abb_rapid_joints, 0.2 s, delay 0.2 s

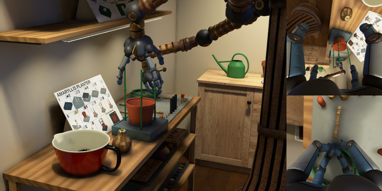R joints 19 59 -81 49 54 -99 -28, 746 -244 53, -28 -30 -91, 46 79 -40, 1, tips 0 -9 174, 12 -3 176, -2 11 176, -9 1 174. L joints 107 119 -110 119 136 -54 -130, 404 560 399, 13 -37 -92, 46 85 -28, 195, tips 0 110 179, 110 0 179, 0 -110 179, -110 0 179. Torso joints 494. Base. Camera -415 1949 775, 48 -83 -29, -86 -50 0
T_ROB_R: MoveAbsJ [19.2,59.4,-81.0,48.7,53.9,-99.4,-28.1], vmax, fine, tool0;
T_ROB_R: g_MoveTo 0.5;
T_ROB_R: Set_thumb [0.0,-8.7,174.4];
T_ROB_R: Set_index [12.4,-2.7,176.2];
T_ROB_R: Set_middle [-1.9,11.4,176.4];
T_ROB_R: Set_ring [-9.3,0.6,174.2];
T_ROB_L: MoveAbsJ [107.5,119.4,-110.4,119.2,135.9,-54.2,-129.7], vmax, fine, tool0;
T_ROB_L: g_MoveTo 195.4;
T_ROB_L: Set_thumb [0.0,109.6,178.8];
T_ROB_L: Set_index [109.9,-0.1,179.3];
T_ROB_L: Set_middle [0.0,-109.5,179.0];
T_ROB_L: Set_ring [-109.9,-0.1,179.1];
Set_torso [493.7];
Set_base [0.0,0.0,0.0];

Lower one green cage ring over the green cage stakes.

T_ROB_R: MoveAbsJ [15.4,60.5,-81.8,44.0,52.7,-99.3,-28.9], vmax, fine, tool0;
T_ROB_R: g_MoveTo 0.0;
T_ROB_R: Set_thumb [0.0,10.8,159.8];
T_ROB_R: Set_index [-20.9,0.2,149.7];
T_ROB_R: Set_middle [0.0,-23.0,148.9];
T_ROB_R: Set_ring [21.6,0.4,149.3];
T_ROB_L: Set_thumb [0.0,108.9,179.3];
T_ROB_L: Set_index [109.8,-0.1,179.4];
T_ROB_L: Set_middle [0.0,-109.5,179.1];
T_ROB_L: Set_ring [-109.8,-0.1,179.1];
Set_base [-0.1,0.1,0.0];
